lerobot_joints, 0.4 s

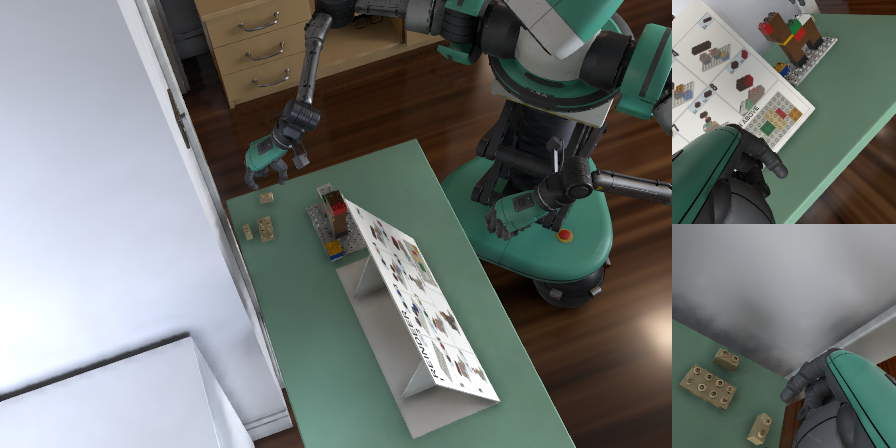R joints 129 78 -113 100 57 -77 78, 582 -487 88, 0 0 -100, 62 -79 0, 29, tips 15 16 125, 15 77 125, 6 43 74, -10 40 66, -22 39 60. L joints 87 52 -61 123 81 -68 9, 486 56 123, 0 -4 -100, -52 85 -3, 30, tips 15 -16 124, 15 -77 125, 7 -44 74, -10 -40 66, -22 -39 59. Torso joints 105. Base. Camera 1369 249 1546, -44 -31 -84, -47 88 -8
{"right_j1.pos": 129.3, "right_j2.pos": 78.0, "right_j3.pos": -112.7, "right_j4.pos": 99.6, "right_j5.pos": 57.4, "right_j6.pos": -76.8, "right_j7.pos": 78.1, "right_grip.pos": 30, "right_thumb_x.pos": 14.7, "right_thumb_y.pos": 16.1, "right_thumb_z.pos": 124.6, "right_index_x.pos": 15.2, "right_index_y.pos": 77.3, "right_index_z.pos": 125.3, "right_middle_x.pos": 6.4, "right_middle_y.pos": 43.3, "right_middle_z.pos": 73.7, "right_ring_x.pos": -9.8, "right_ring_y.pos": 40.3, "right_ring_z.pos": 65.8, "right_little_x.pos": -21.6, "right_little_y.pos": 39.1, "right_little_z.pos": 59.5, "left_j1.pos": 87.5, "left_j2.pos": 52.5, "left_j3.pos": -60.8, "left_j4.pos": 123.0, "left_j5.pos": 81.0, "left_j6.pos": -68.3, "left_j7.pos": 8.5, "left_grip.pos": 31, "left_thumb_x.pos": 15.1, "left_thumb_y.pos": -15.7, "left_thumb_z.pos": 123.8, "left_index_x.pos": 15.3, "left_index_y.pos": -76.9, "left_index_z.pos": 125.2, "left_middle_x.pos": 6.5, "left_middle_y.pos": -43.7, "left_middle_z.pos": 74.0, "left_ring_x.pos": -9.7, "left_ring_y.pos": -40.4, "left_ring_z.pos": 65.8, "left_little_x.pos": -21.7, "left_little_y.pos": -39.2, "left_little_z.pos": 59.1, "t1.pos": 104.7, "forward.pos": 0.0, "left.pos": 0.0, "turn_left.pos": 0.0}

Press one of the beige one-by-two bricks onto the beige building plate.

{"right_j1.pos": 125.3, "right_j2.pos": 78.6, "right_j3.pos": -113.6, "right_j4.pos": 96.3, "right_j5.pos": 55.6, "right_j6.pos": -71.7, "right_j7.pos": 79.0, "right_grip.pos": 31, "right_thumb_x.pos": 14.8, "right_thumb_y.pos": 16.1, "right_thumb_z.pos": 124.6, "right_index_x.pos": 15.5, "right_index_y.pos": 77.9, "right_index_z.pos": 125.3, "right_middle_x.pos": 6.4, "right_middle_y.pos": 43.3, "right_middle_z.pos": 73.8, "right_ring_x.pos": -9.9, "right_ring_y.pos": 40.3, "right_ring_z.pos": 65.6, "right_little_x.pos": -21.4, "right_little_y.pos": 39.1, "right_little_z.pos": 59.6, "left_j1.pos": 87.4, "left_j2.pos": 52.5, "left_j3.pos": -60.8, "left_j4.pos": 123.0, "left_j5.pos": 81.0, "left_j6.pos": -68.2, "left_j7.pos": 8.5, "left_grip.pos": 31, "left_thumb_x.pos": 15.2, "left_thumb_y.pos": -15.8, "left_thumb_z.pos": 123.5, "left_index_x.pos": 15.3, "left_index_y.pos": -77.6, "left_index_z.pos": 125.4, "left_middle_x.pos": 6.5, "left_middle_y.pos": -43.6, "left_middle_z.pos": 73.5, "left_ring_x.pos": -9.8, "left_ring_y.pos": -40.4, "left_ring_z.pos": 65.9, "left_little_x.pos": -21.2, "left_little_y.pos": -39.4, "left_little_z.pos": 58.7, "t1.pos": 104.7, "forward.pos": 0.1, "left.pos": 0.0, "turn_left.pos": 0.0}
